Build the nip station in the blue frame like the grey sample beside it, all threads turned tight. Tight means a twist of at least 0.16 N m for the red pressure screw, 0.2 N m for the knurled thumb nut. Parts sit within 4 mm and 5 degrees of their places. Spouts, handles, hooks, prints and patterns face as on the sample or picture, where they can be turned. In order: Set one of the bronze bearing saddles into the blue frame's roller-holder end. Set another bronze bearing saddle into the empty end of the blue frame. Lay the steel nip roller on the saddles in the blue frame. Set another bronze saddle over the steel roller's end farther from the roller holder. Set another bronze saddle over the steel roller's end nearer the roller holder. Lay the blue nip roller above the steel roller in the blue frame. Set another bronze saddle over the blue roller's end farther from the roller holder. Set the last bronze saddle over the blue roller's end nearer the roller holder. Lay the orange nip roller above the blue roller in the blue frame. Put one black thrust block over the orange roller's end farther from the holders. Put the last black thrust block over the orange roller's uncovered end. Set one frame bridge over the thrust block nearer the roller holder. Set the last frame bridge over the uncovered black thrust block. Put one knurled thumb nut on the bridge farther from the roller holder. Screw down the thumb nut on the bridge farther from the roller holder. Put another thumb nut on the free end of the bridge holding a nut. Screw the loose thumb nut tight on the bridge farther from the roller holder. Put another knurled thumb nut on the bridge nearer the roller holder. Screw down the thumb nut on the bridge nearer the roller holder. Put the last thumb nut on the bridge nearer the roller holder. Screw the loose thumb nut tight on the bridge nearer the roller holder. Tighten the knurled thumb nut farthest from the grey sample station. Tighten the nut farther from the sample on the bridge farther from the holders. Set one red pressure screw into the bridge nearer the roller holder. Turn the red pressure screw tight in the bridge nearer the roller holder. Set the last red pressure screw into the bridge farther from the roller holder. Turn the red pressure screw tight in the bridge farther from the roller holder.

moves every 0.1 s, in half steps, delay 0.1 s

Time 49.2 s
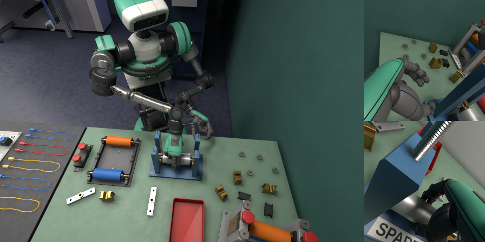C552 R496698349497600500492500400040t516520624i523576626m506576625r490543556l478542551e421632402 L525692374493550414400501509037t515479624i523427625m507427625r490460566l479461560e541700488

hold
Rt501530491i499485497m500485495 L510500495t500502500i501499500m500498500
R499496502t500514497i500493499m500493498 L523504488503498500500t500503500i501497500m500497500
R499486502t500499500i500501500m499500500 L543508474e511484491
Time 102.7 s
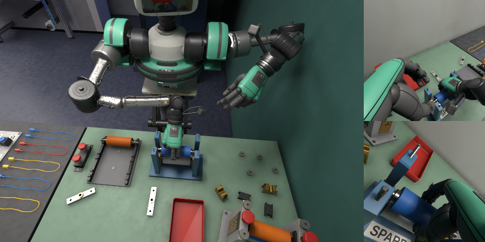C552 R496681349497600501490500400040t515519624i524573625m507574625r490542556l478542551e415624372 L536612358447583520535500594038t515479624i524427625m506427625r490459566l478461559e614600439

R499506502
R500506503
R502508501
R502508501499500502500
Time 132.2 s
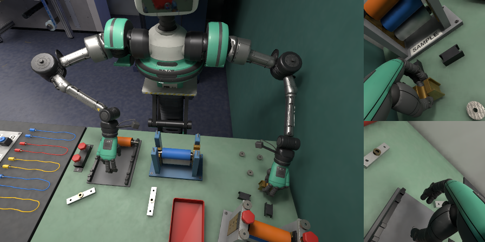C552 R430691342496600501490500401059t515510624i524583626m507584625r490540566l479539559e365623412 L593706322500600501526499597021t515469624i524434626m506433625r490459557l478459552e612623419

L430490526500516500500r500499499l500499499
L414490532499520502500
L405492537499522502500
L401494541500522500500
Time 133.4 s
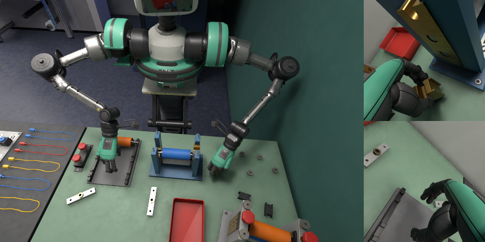C552 R430691342496600501490500401059t515510624i524583626m507584625r490540566l479539559e365623412 L541705342500600500562500578021t515469624i525434626m507433625r490458556l478458551e611627417

L502514501
L503508500t505469487m499514494r500499499
L500502500
hold
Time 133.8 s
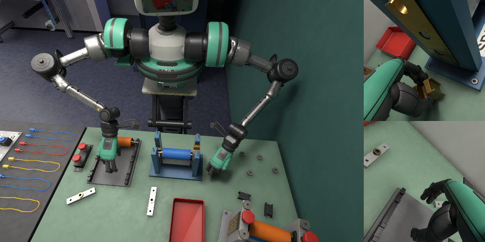C552 R430691342496600501490500401059t515510624i524583626m507584625r490540566l479539559e365622412 L540709343500600500563500577021t515469624i525434626m506433625r490458556l478458551e610629416

hold
hold
L500498500
L500504500
L499508502
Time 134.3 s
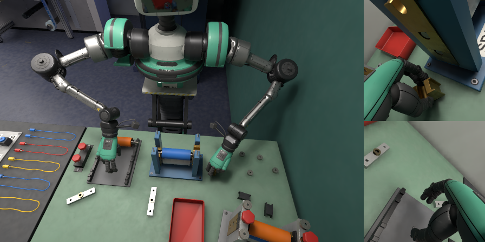C552 R430691342496600501490500401059t515510624i524583626m507584625r490540566l479539559e365622412 L539709342500600500563500577021t515469624i525434626m506433625r490457556l478458551e610629416

L500496500
L502496501
hold
hold
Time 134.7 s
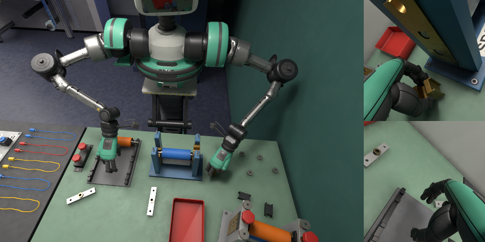C552 R430691342496600501490500401059t515510624i524583626m507584625r490540566l479539559e365622412 L539709343500600500563500577021t515470624i525434626m506433624r490457556l478458551e610629416

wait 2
L499500502t505472488i496518493m499512495
Lt502487496i498508498m500506498
Lt500501500i501500500m500499500
Li501499500
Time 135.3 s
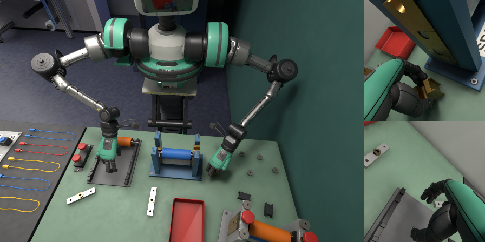C552 R430691342496600501490500401059t515510624i524583626m507584625r490540566l479539559e365622412 L539709343500600500563500577022t515470624i523434626m506433624r490457556l478458551e610629416

Lt500501500i501498500m500498500
Lt500501500i500498500m500498500
Lt500503500i500496500m500496500
Lt500511500i500492500m500491501r500501504l500502504
Lt500510500i499493500l500501503
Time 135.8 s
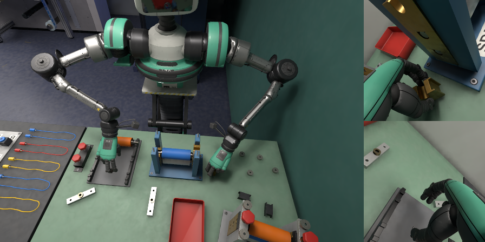C552 R430691342496600501490500401059t515510624i524583626m507584625r490540566l479539559e365622412 L539709343500600500563500577028t515473624i525431626m506429625r490457556l478458551e610629416

Lt500507500m500496500r500502507l501502506
Lm500501500r500501504l500500503
Lr500500502l500500503
Lm500501500r500500502l500500502
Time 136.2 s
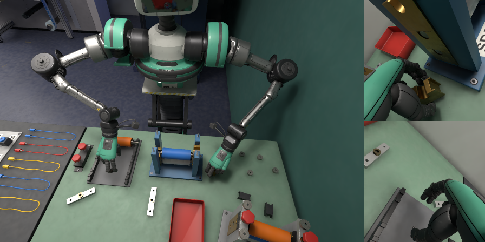C552 R430691342496600501490500401059t515510624i524583626m507584625r490540566l479539559e365622412 L539709343500600500563500577044t515483624i524424626m506423625r490459562l478460556e610629416

L500490500
L500476500502500501500r500500502
L501452498502500504500r500500502l501500501
L501426498503502505500
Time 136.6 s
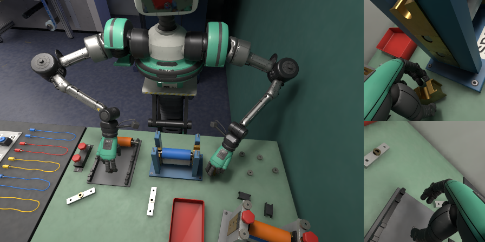C552 R430691342496600501490500401059t515510624i524583626m507584625r490540566l479539559e365622412 L539706343499600501563500577044t515483624i524424626m506424625r490459564l478460558e610628417

L501406498506502508500
L501394498508500509500l500501501
L501388498509500511500
L503388500511502509500
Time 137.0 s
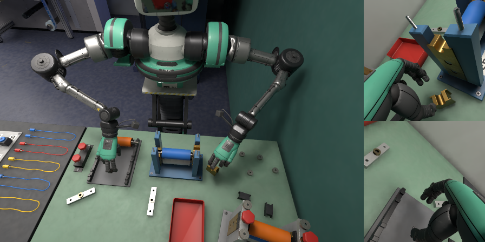C552 R430691342496600501490500401059t515510624i524583626m507584625r490540566l479539559e365622412 L539685343493600505564501577044t515483624i524424626m506424625r490459566l479461559e612620420

L505388497512502513500
L507388492514502517500
L510404488520502523500
L515428486525504527500
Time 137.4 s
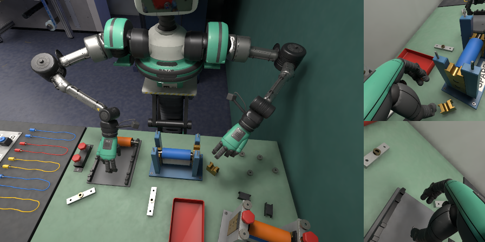C552 R430691342496600501490500401059t515510624i524583626m507584625r490540566l479539559e365622412 L540661342483597514565501576044t515483624i524424626m506424625r490459566l478461560e613614421

L516466485525504529500
L519504484526502531500
L519550484526502528500
L516586485523502525500
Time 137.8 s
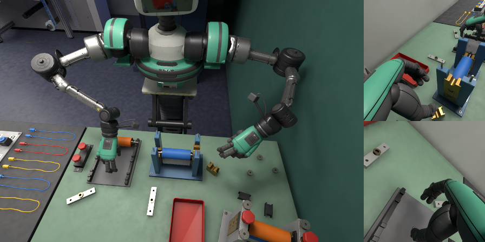C552 R430691342496600501490500401059t515510624i524583626m507584625r490540566l479539559e365622412 L543656339463587532566500575044t515483624i524424626m506424625r490459566l478461560e612617417

L512608489519502521500
L509614492515502516500e483546474
L507616492511502512500e478548473
L505612494508500509500e475552473
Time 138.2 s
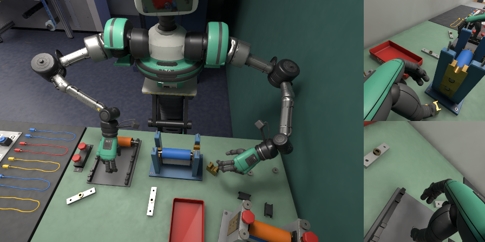C552 R430691342496600501490500401059t515510624i524583626m507584625r490540566l479539559e365622412 L545678337451575545568500574044t515483624i524424626m506424625r490459566l478461560e609627412

L504606498509500508500
L504596498508500507500
L503572497505500504500
L501546498502500501500
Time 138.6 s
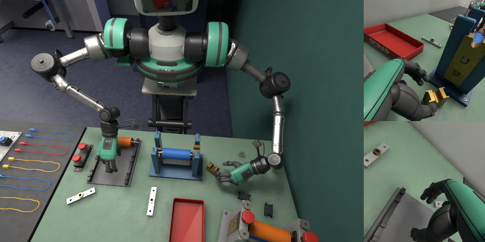C552 R430691342496600501490500401059t515510624i524583626m507584625r490540566l479539559e365622412 L546700337447569549568500573044t515483624i524424626m506424625r490459566l478461560e603639406

L500522500500500500500
hold
L500500500
hold
hold
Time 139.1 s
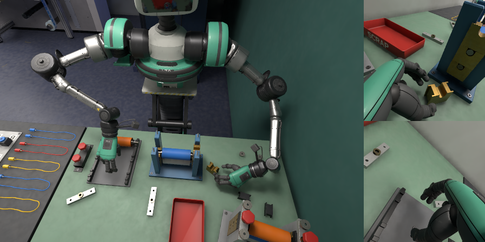C552 R430691342496600501490500401059t515510624i524583626m507584625r490540566l479539559e365622412 L546705336447568550568500573044t515483624i524424626m506424625r490459566l478461560e600642405

L497506503
L492514509t500499500i500503500m500501500
L487518512t500498500i500502500
L487518512t501489499i499507499m500505499r500500499l500500499
L491512508t500497500i500502500m500503500r500500501l501500500
